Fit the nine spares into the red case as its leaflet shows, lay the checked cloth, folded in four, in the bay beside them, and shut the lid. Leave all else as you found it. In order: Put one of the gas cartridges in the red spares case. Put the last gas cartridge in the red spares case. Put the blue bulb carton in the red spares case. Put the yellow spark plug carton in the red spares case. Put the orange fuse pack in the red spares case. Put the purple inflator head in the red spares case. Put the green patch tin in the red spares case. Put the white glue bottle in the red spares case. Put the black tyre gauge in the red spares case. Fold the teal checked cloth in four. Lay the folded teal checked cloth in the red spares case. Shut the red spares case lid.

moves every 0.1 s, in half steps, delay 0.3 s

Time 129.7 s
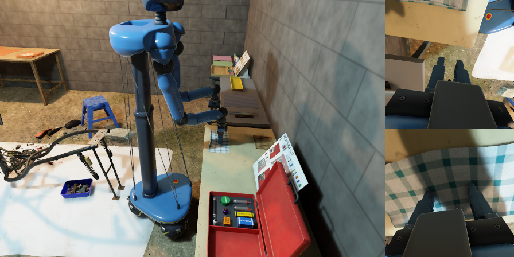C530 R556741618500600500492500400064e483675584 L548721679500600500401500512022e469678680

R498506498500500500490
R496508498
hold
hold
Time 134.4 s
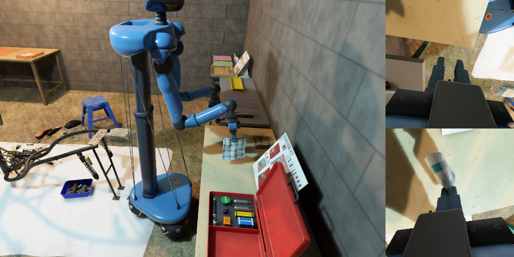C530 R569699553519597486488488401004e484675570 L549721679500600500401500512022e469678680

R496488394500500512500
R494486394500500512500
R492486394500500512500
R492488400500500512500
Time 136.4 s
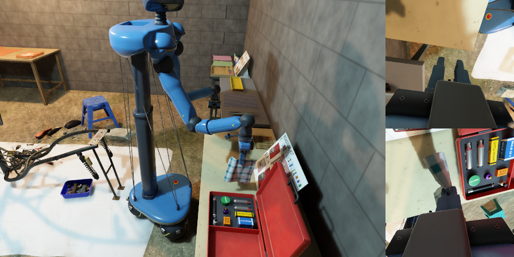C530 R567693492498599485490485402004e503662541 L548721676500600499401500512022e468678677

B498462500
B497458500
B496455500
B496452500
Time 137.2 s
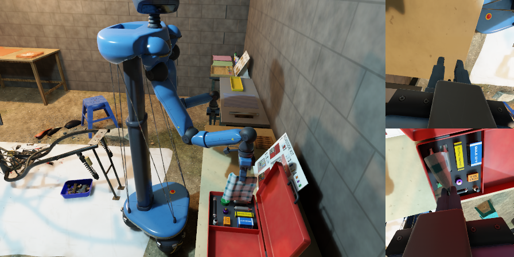C530 R561693460498599485490485402004e497662509 L542721643500600499401500512022e463678645

B496443500
B495443500
B495442500
B496443500
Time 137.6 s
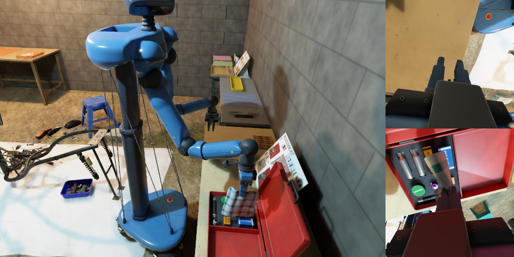C530 R557693435498599485490485402004e493662485 L538721619500600500401500512022e458678620

B496445500
B496447500
B496449501
B497451501
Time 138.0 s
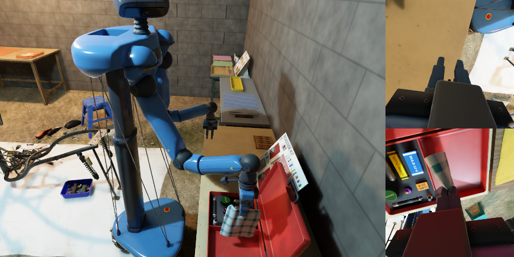C530 R553693410499599485490485402004e489662460 L534721594500600500401500512022e454678595

B497454500
B497458500
B497461500
B497465500
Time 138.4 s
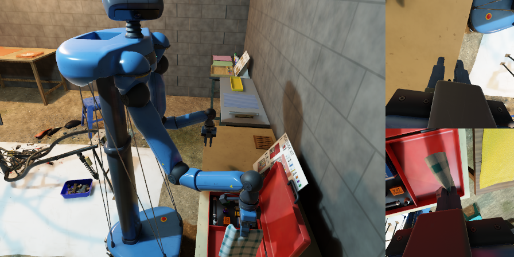C530 R549693387499599485490485402004e485662437 L530721571500600500401500512022e450678572

B497471500
B498476500
B499480500
B499485500
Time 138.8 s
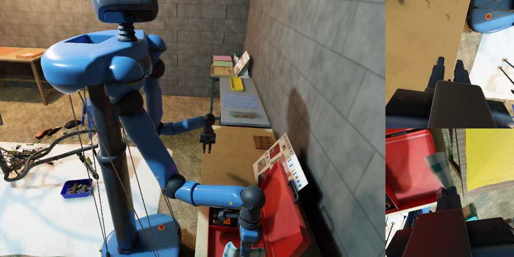C530 R546693370499599485490485402004e482662420 L527721554500600500401500512022e447678555

B499491499
hold
hold
hold
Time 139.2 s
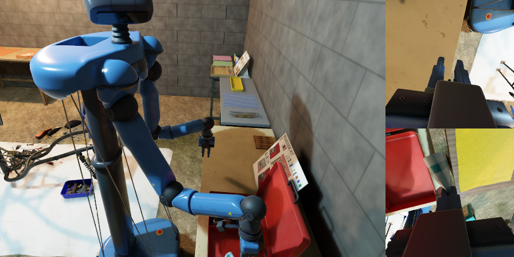C530 R544693361499599485490485402004e481662410 L524721545500600500401500512022e446678546

hold
hold
hold
hold
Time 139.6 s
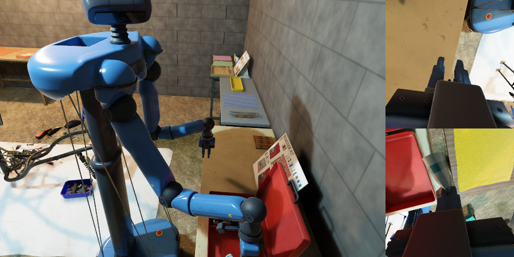C530 R545693360498599485490485402004e481662409 L525721544500600500401500512022e447678545

hold
hold
hold
hold
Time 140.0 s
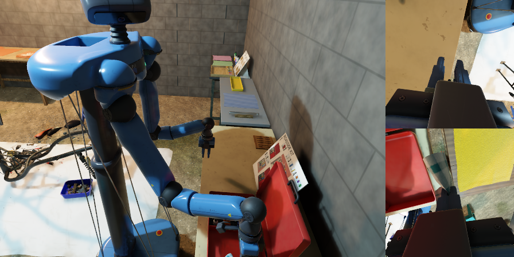C530 R544693360499599485490485402004e481662409 L524721544500600500401500512022e447678545

hold
R500520506
R502542514498500500500
R505558526494500500500
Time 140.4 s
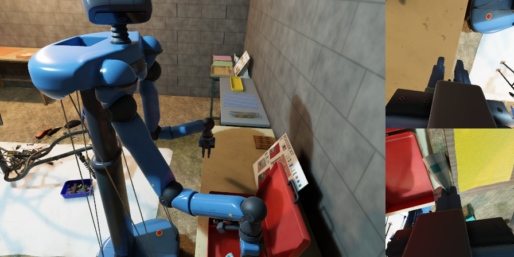C530 R544693360499599485490485402004e481662409 L525721544500600500401500512022e447678545

R505564534492500500500
R505554546490500502500
R505540554488500502500
R505530558486500500500
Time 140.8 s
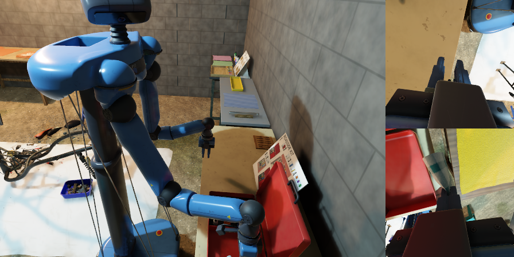C530 R545701363498599483490483402004e479664413 L525721544500600500401500512022e447678545

R505526558484500500500
R505526560484500500500
R505526560486500500500
R505526558486500502500
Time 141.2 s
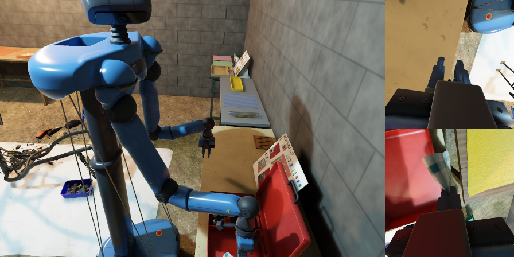C530 R546711375497597474491474404004e476668421 L525721544500600500401500512022e447678545

R505528556486500502500
R503528552488500500500
R503530550488500500500
R505530550488500500500
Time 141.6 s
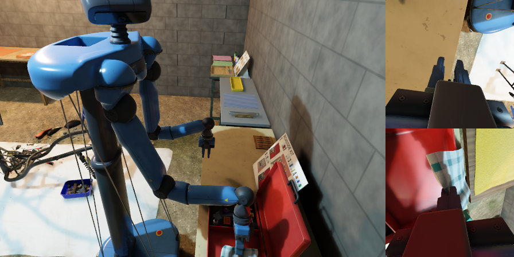C530 R548717388496593463491463408004e473671429 L525721544500600500401500512022e447678545

R505530548490500502500
R505532542492498502500
R503534536
R503536530498500500500
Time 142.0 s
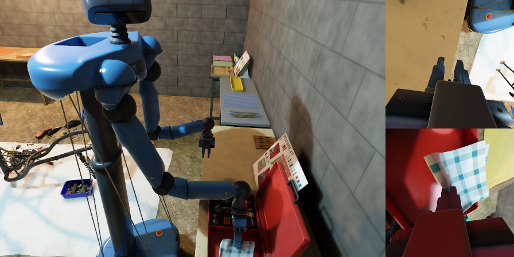C530 R549724399496589454491454412004e472672434 L525721544500600500401500512022e447678545

R502534524
R500530520
R500526518
R500514510
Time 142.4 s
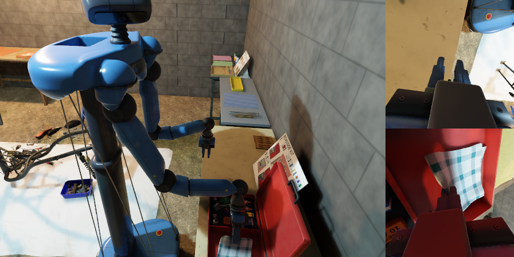C530 R549732407495587450492450414004e473671437 L525721544500600500401500512022e447678545

hold
R500500500
hold
R500500500500500500518
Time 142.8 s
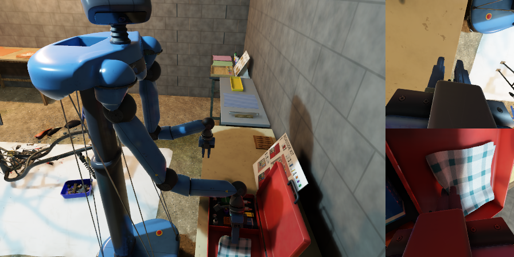C530 R550737411495587450492450414004e474670439 L525721544500600500401500512022e447678545

hold
R500496502
R500480510
R500464520500498498526
R502448522498490498500
R504434518496478498500
